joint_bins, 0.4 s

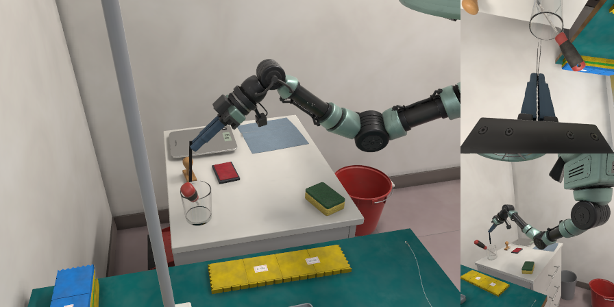R joints -17 53 -18 79 -156 79 172, 627 376 220, 52 56 -64, -75 66 -3, 2. Torso joints 506. Camera 40 1017 742, 51 -67 -54, -81 -58 -5

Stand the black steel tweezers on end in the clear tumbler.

131 107 126 139 124 109 123 0 128
